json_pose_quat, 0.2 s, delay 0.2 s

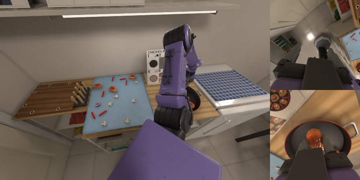R 84 -719 71, 0 1 -100, -96 -27 0, 50. L 492 319 406, 0 0 -100, 0 -100 0, 94. Base. Head -54 49. Camera 95 -65 611, 39 -54 -75, -81 -58 0
{"right": {"position": [0.084, -0.719, 0.071], "rotation": [0.003, -0.796, 0.605, 0.001], "gripper": 0.050}, "left": {"position": [0.492, 0.319, 0.406], "rotation": [0.000, -1.000, 0.000, 0.000], "gripper": 0.094}, "base": [0.000, 0.000, 0.000], "head": [-0.948, 0.849]}

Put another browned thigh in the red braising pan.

{"right": {"position": [0.082, -0.721, 0.064], "rotation": [0.003, -0.793, 0.610, 0.001], "gripper": 0.044}, "left": {"position": [0.492, 0.320, 0.405]}, "base": [0.000, 0.000, -0.001]}
